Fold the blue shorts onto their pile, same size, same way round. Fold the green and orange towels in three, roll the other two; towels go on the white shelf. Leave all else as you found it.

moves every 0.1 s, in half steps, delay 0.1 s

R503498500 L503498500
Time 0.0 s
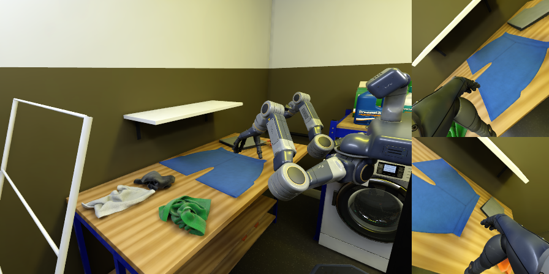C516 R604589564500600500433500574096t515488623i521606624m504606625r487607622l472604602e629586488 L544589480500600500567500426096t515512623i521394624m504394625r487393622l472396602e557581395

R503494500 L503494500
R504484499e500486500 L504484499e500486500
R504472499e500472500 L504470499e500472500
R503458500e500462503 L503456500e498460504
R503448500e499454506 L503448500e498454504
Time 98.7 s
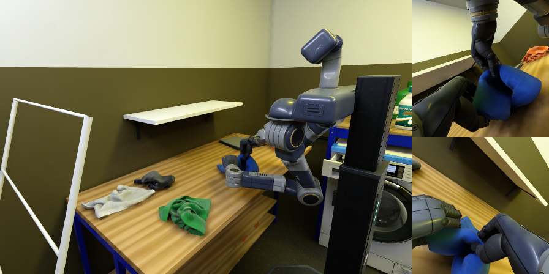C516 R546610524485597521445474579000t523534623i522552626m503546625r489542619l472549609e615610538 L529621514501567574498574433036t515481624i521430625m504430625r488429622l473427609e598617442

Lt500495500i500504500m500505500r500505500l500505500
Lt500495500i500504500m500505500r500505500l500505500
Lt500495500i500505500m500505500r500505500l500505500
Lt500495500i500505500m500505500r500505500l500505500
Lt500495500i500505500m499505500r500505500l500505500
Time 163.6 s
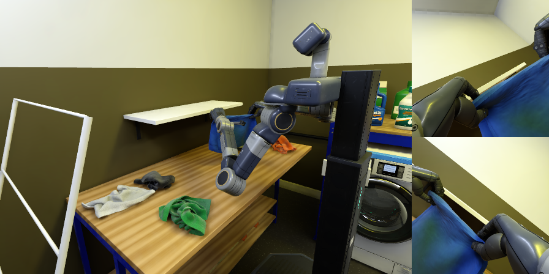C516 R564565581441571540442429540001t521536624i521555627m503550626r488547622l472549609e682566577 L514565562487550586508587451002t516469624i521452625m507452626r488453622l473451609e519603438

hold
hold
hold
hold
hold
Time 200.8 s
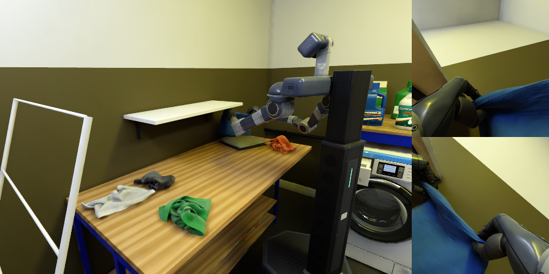C516 R586589714432552553459414532001t521536624i521555627m503550626r488547622l472549609e672593614 L541578687468512594504599489002t516469624i521452625m507452626r488453622l473451609e546580561

R508510474496500495500 L508522474493502498500
R508510474496500495500 L507524472493500498500e487514480
R507512472496500495500 L507526472493500498500
R509512471495500494500 L506524471493500498500
R509512471494500492500 L506522471490500497500
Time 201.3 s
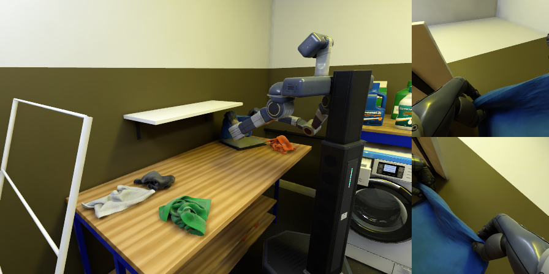C516 R588593707435557551455418535002t521536624i521555627m503550626r488547622l472549609e680595612 L543586680469519593506598482002t516469624i521452625m507452626r488453622l473451609e543585554

R506512471494500492500e527498500 L506522471489500496500
R506512471494498492500e526496501 L506524471489502496500
R506514471494498492500e535488507 L506522471489502496500
R506514471494500492500 L505522469489500496500
R506516471494500492500 L507522470489500496500
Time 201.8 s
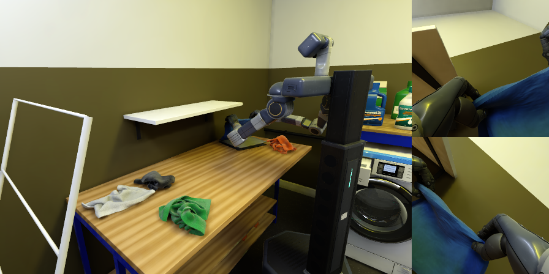C516 R590597699440565547449424539002t521536624i521555627m503550626r488547622l472549609e691593613 L544593673470530591510595471002t516469624i521452625m507452626r488453622l473451609e540591544

R507516470494500492500e532480509 L507522470490500497500
R506516468492500493500e518498497 L506522471489500498500
R506514468492500493500e501520482 L506522471488500497500
R505516469494500492500e489534471 L507520470488500494500
R507516470494500492500e485536466 L507520470486500495500e497512472
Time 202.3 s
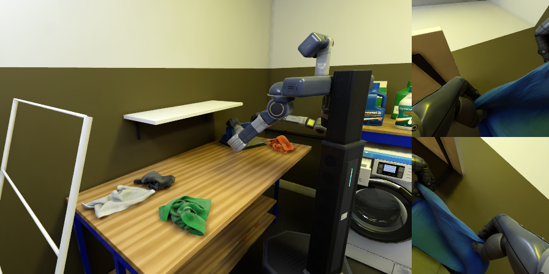C516 R592603692445572543443430544002t521536624i521555627m503550626r488547622l472549609e695595610 L546600665471541586513591461002t516469624i521452625m507452626r488453622l473451609e540596536

R509516471494500492500e483536467 L507520470486500495500
R510516473494500492500e483532467 L509522471486502495500
R509518471494500492500e483528467 L509522471488502497500
R510516473495500494500e485526469 L509520471488500497500
R508514474495500494500e484522472 L508516474489500496500
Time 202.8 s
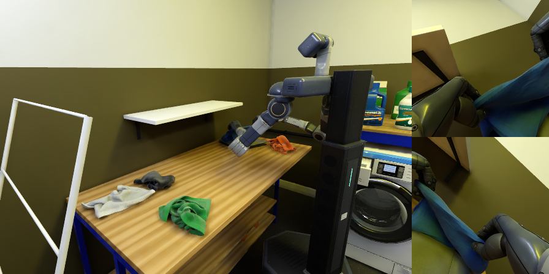C516 R594608684450578539439437548001t521536624i521555627m503550626r488547622l472549609e691604600 L548607657473553581516585450002t516469624i521452625m507452625r488453622l473451609e540599528

R507512480496500495500 L507514480490500497500
R506508485498500497500 L504510485493500498500
R504504492 L503504490
hold
hold
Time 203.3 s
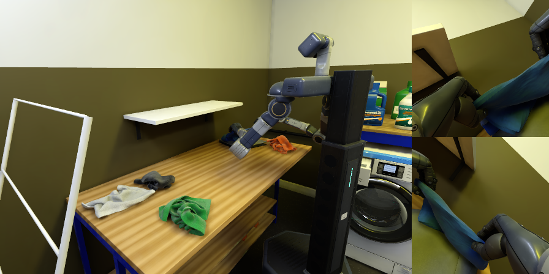C516 R595611681452580537437440549001t521536624i521555627m503550626r488547622l472549609e690606597 L550609654474557578518582446002t516469624i521452625m507452625r488453622l473451609e541600525

L499498498
hold
hold
hold
R502500499
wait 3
R500490500 L500490500501500502500
R500480503502502503500e488502501 L500480503504500502500
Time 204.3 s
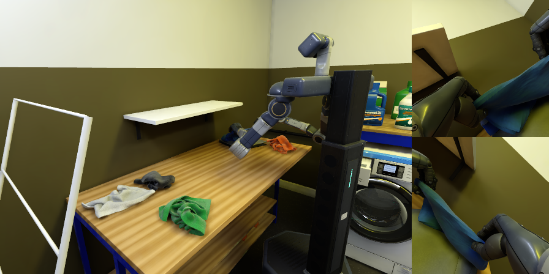C516 R596611681452580537437440549001t521536624i521555627m503550626r488547622l472549609e690606597 L550609654474557578518582446002t516469624i521452625m507452625r488453622l473451609e541600525

R499470506506504505500e480506497 L498470507508500501500
R497466510506504505500e483502500 L497462510510500503500
R497462512505504506500e482498506 L497458512511500504500
R495460514506504508500e479498505 L496458515514500505500
R495462516506506508500e480498507 L495460516514500505500
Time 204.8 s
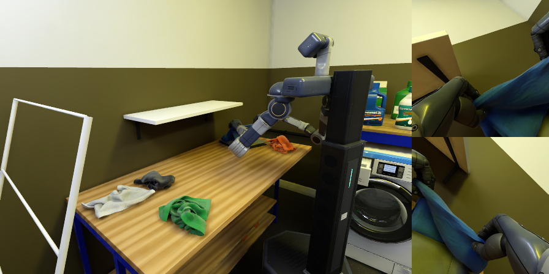C516 R595602684449575542442434548002t521536624i521555627m503550626r488547622l472549609e685607597 L549600657473550582516587453002t516469624i521452625m507452625r488453622l473451609e540598529

R493462518508506507500e479496508 L493460518512500503500
R491462519508504507500e477494509 L491460519514500505500
R491462522506502508500e483490517 L491462519515500506500
R491462522506500508500 L491466522516500505500
R491464524506500505500 L488464524516500505500
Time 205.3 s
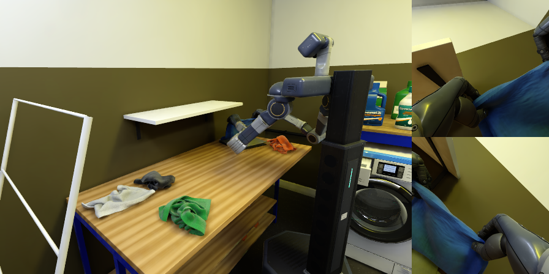C516 R592592691446569548449428546002t521536624i521555627m503550626r488547622l472549609e680605601 L546590664471537588511593465002t516469624i521452625m507452626r488453622l473451609e539595536

R487464527506502505500 L489466526516500505500
R487466527505502506500 L486468525516500505500
R487468527505500506500 L486470525515500504500
R488470524506500505500 L485472524514500505500
R490476520505500504500 L490478520511500504500e499474533
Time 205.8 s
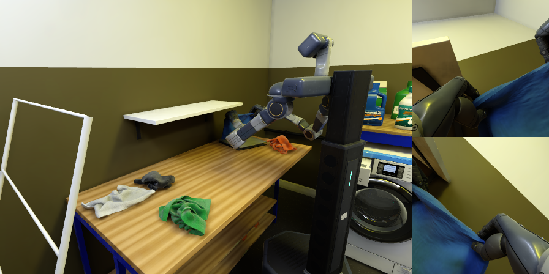C516 R588583699442564551453423542002t521536624i521555627m503550626r488547622l472549609e678599608 L543581672470523593507597479002t516469624i521452625m507452626r488453622l473451609e538589544

R492484513502500503500 L492484513508500501500e502478526
R496490505 L496490505506500501500e502488516
hold
hold
R502496496
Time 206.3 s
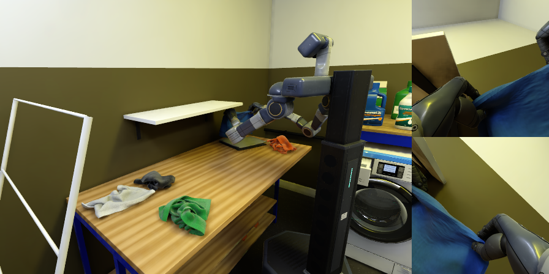C516 R587580702442562552454421541002t521536624i521555627m503550626r488547622l472549609e677597610 L541578675469517594505599484002t516469624i521452625m507452626r488453622l473451609e538586547

hold
hold
hold
hold
B506500500
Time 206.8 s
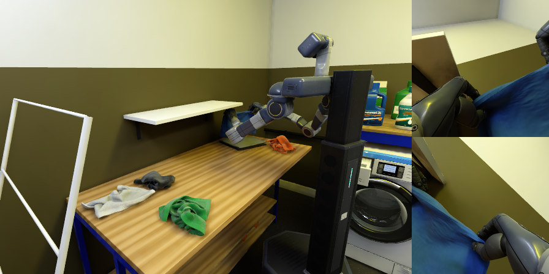C516 R587580702442562552454421541002t521536624i521555627m503550626r488547622l472549609e677597610 L541578675469517594505599484002t516469624i521452625m507452626r488453622l473451609e538586547

B516500500
B525500500
B525500500
B516500500
hold
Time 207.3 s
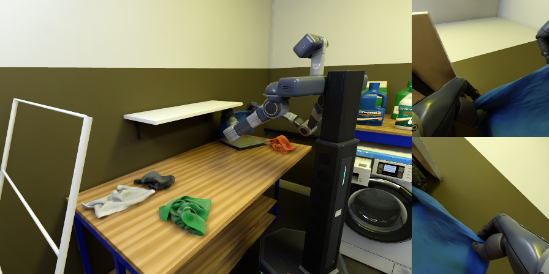C516 R581581712442562552454422542002t521536624i521555627m503550626r488547622l472549609e672597620 L536579685469518593506598483002t516469624i521452625m507452626r488453622l473451609e533586557

hold
hold
hold
hold
L496504505
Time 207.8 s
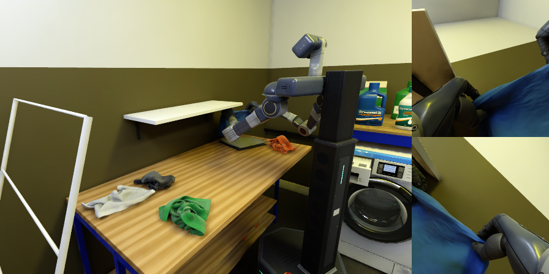C516 R582580710441562553454421541002t521536624i521555627m503550626r488547622l472549609e672597619 L537578683469517594505599484002t516469624i521452625m507452626r488453622l473451609e534586556

hold
hold
hold
hold
hold
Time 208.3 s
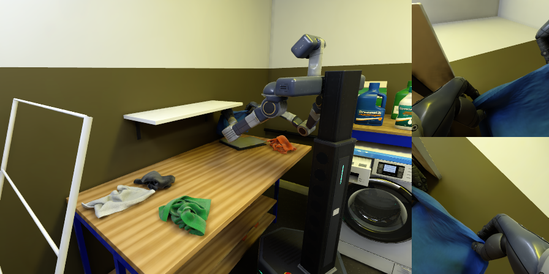C516 R582580711441562553454421541002t521536624i521555627m503550626r488547622l472549609e672597619 L536578684469517594505599484002t516469624i521452625m507452626r488453622l473451609e534586556

hold
hold
hold
hold
hold
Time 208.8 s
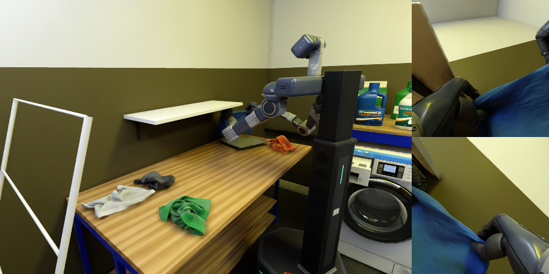C516 R582580711442562552454421541002t521536624i521555627m503550626r488547622l472549609e672597619 L536578684469517594505599484002t516469624i521452625m507452626r488453622l473451609e534586556

hold
hold
hold
hold
hold
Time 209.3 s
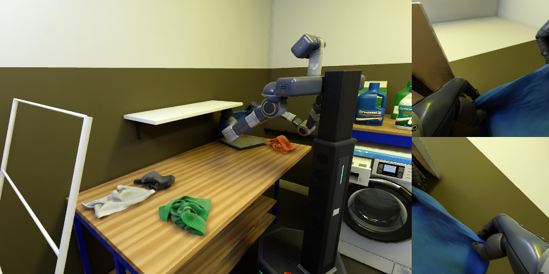C516 R582580711442562552454421541002t521536624i521555627m503550626r488547622l472549609e672597619 L536578684469517594505599484002t516469624i521452625m507452626r488453622l473451609e534586556

hold
hold
hold
hold
hold
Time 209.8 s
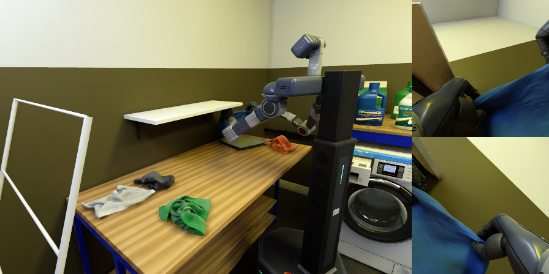C516 R582580711442562552454421541002t521536624i521555627m503550626r488547622l472549609e672597619 L536578684469517594506599484002t516469624i521452625m507452626r488453622l473451609e534586556

hold
hold
hold
hold
hold
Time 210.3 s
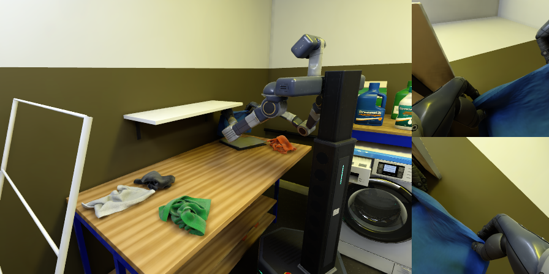C516 R582580711442562552454421541002t521536624i521555627m503550626r488547622l472549609e672597619 L536578684469517594505599484002t516469624i521452625m507452626r488453622l473451609e534586556

hold
hold
hold
hold
hold
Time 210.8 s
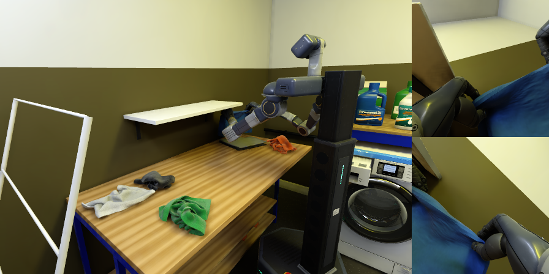C516 R582580711442562552454421541002t521536624i521555627m503550626r488547622l472549609e672597619 L536578684469517594505599484002t516469624i521452625m507452626r488453622l473451609e534586556

hold
hold
hold
hold
hold
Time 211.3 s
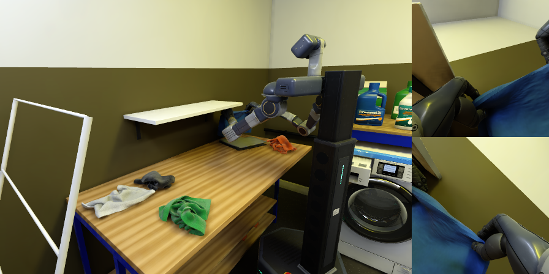C516 R582580711442562552454421541002t521536624i521555627m503550626r488547622l472549609e672597619 L536578684469517594505599484002t516469624i521452625m507452626r488453622l473451609e534586556

hold
hold
hold
hold
hold
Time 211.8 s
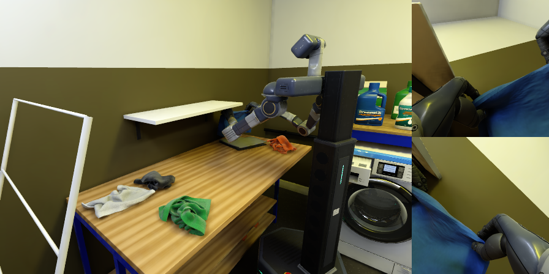C516 R582580711442562552454421541002t521536624i521555627m503550626r488547622l472549609e672597619 L536578684469517594505599484002t516469624i521452625m507452626r488453622l473451609e534586556

hold
hold
hold
hold
hold
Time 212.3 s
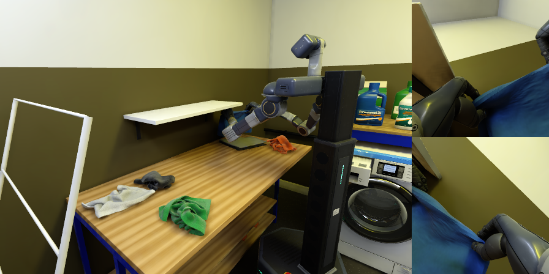C516 R582580711442562552454421541002t521536624i521555627m503550626r488547622l472549609e672597619 L536578684469517594505599484002t516469624i521452625m507452626r488453622l473451609e534586556

hold
hold
hold
hold
hold
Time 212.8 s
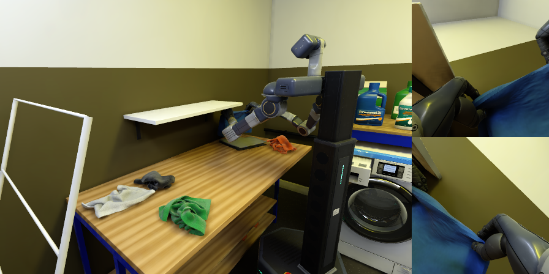C516 R582580711442562552454421541002t521536624i521555627m503550626r488547622l472549609e672597619 L536578684469517594505599484002t516469624i521452625m507452626r488453622l473451609e534586556

hold
hold
hold
R497498502501500502500 L498496504499500498500
R493500510 L496496511496500498500
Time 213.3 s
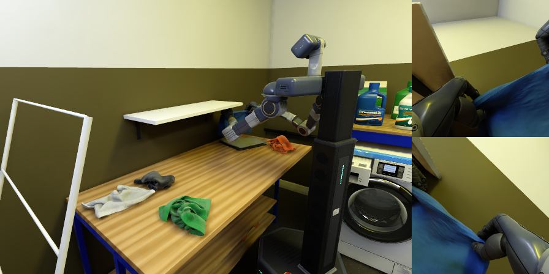C516 R582580711441562553454421541002t521536624i521555627m503550626r488547622l472549609e672597620 L536578684469517594506598483002t516469624i521452625m507452626r488453622l473451609e534586557

R490502517504500502500 L491498519493500498500
R488504521505500504500 L489500523492500499500
R489508523504500505500 L488500524490500497500
R489508523504500505500 L487502522489500496500
R488512521 L488504521488500497500
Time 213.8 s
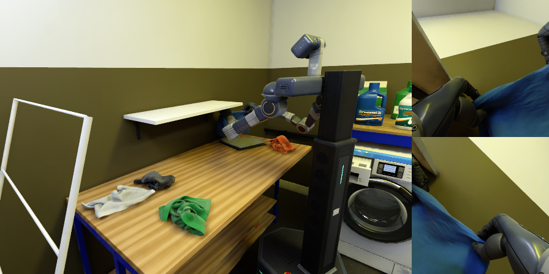C516 R579582717439558554456419539002t521536624i521555627m503550626r488547622l472549609e670592624 L533579690470526592508597476002t516469624i521452625m507452626r488453622l473451609e535583561

R487514520 L487504520486500495500
R487518517 L489506518486500495500
R490518513 L491508514488500497500
R493514508 L493508510490500497500e501484514
R496510505 L496504505493500498500
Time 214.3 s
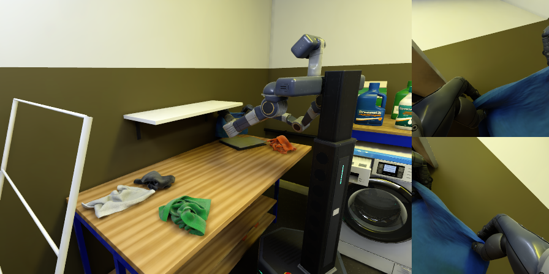C516 R575588723439558554457418538002t521536624i521555627m503550626r488547622l472549609e662591624 L530582696471538588512593464002t516469624i521452625m507452626r488453622l473451609e536580565

R498504501 L498500501496500498500
hold
hold
hold
hold
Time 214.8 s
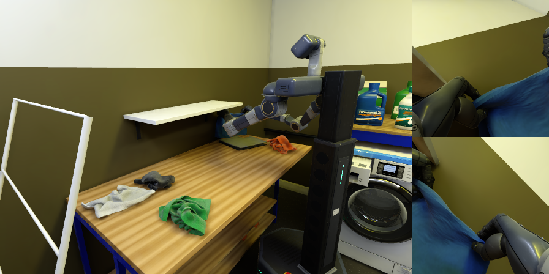C516 R574589724439558554457418538002t521536624i521555627m503550626r488547622l472549609e661591624 L529583697471541587513591462002t516469624i521452625m507452626r488453622l473451609e536579565

hold
R504496495 L502496496
hold
R505496496
hold
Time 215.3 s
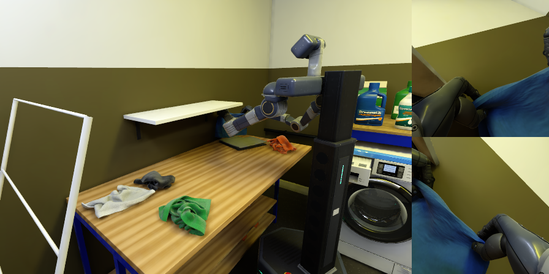C516 R575589724439558554457418538002t521536624i521555627m503550626r488547622l472549609e661591623 L529583697471540587513591462002t516469624i521452625m507452626r488453622l473451609e536579565

hold
hold
hold
hold
hold
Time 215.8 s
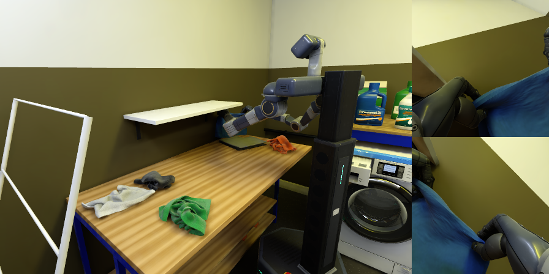C516 R575589724439558554457418538002t521536624i521555627m503550626r488547622l472549609e661591623 L529583697471541587513591462002t516469624i521452625m507452626r488453622l473451609e536579565

hold
hold
hold
R502502493 L504504495497500500500
R504508492 L502514493493500498500
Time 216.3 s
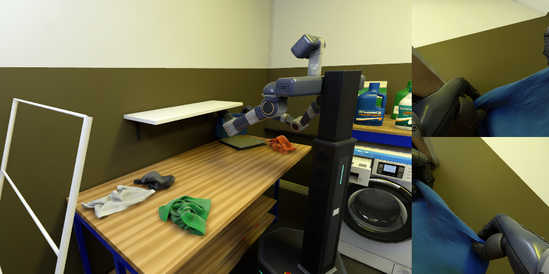C516 R575589724439558554457418538002t521536624i521555627m503550626r488547622l472549609e661591623 L529583697471541586513591461002t516469624i521452625m507452626r488453622l473451609e536579565

R506514491 L503522490492500496500
R506514488 L506524488489500496500
R510512483 L510520483489500496500
R513506480499500498500 L512512479492502499500
R515502474496500495500 L514506472494502499500
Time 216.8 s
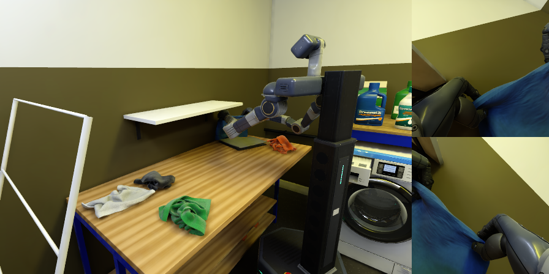C516 R577593721439558554456419539002t521536624i521555627m503550626r488547622l472549609e663595621 L531590694473550582515587453002t516469624i521452625m507452626r488453622l473451609e535583561

R517500465495500494500 L517502465496500498500
R517498460496500495500 L516500461
R516498458495500496500 L517502460497500500500
R516500461494500495500 L517502463e491510474
R514500462494500495500 L515502464497500500500e489506476
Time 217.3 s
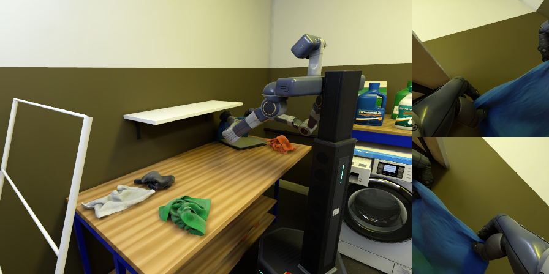C516 R581594711443564551452423542002t521536624i521555627m503550626r488547622l472549609e676598619 L536591684473552581516585450002t516469624i521452625m507452626r488453622l473451609e533588553

R515502464495500496500 L515504464496500498500
R515502464496500495500 L515506464
R517502465496500495500 L517506465496500498500
R515504466496500495500 L515506466
R513504468496500495500 L513506468497502500500
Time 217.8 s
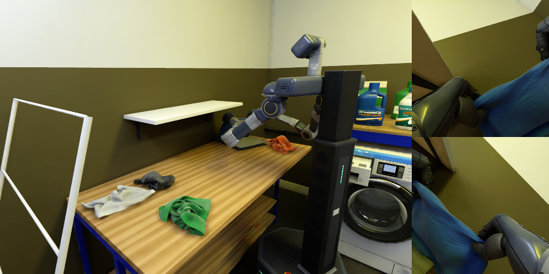C516 R585596701446568549449427546002t521536624i521555627m503550626r488547622l472549609e676604611 L539593675473555579518583447002t516469624i521452625m507452626r488453622l473451609e532591546

R513504470498500497500e494516475 L513506470496502498500
R511504477498500497500e493514480 L509504476
R507502482 L507502482
R504500489 L506500491
hold
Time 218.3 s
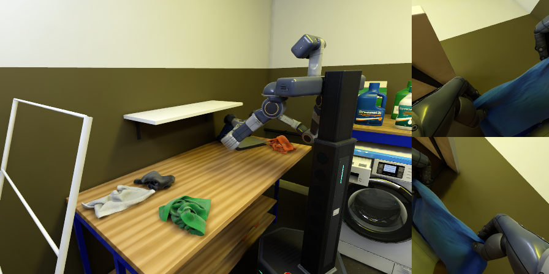C516 R588597696447571547447429547002t521536624i521555627m503550626r488547622l472549609e676608605 L542595670474557578518582446002t516469624i521452625m507452626r488453622l473451609e531594542

hold
L500498497
hold
hold
R499498498
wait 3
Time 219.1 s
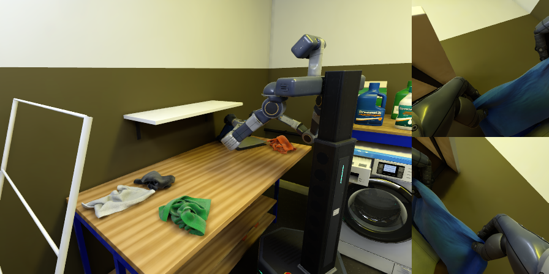C516 R587597696447570547447429547002t521536624i521555627m503550626r488547622l472549609e676608605 L542595670475557578518582446002t516469624i521452625m507452626r488453622l473451609e531594541

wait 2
R502500499e500490500 L500500497e501492502
Re502482499 Le506486501
Re503478498 Le509486498
Re502474496 Le512484499
Re504468495 Le513480498
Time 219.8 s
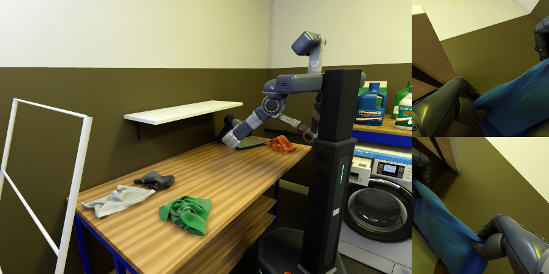C516 R587597697447570547447429547002t521536624i521555627m503550626r488547622l472549609e676604604 L542595670475557578518582446002t516469624i521452625m507452626r488453622l473451609e533590541

Re505464496 Le514476499
Re506462498 Le514474499
Re506462498 Le513472500
R500498497e506464501 Le511472502
Re507466502 L502498496e510474503
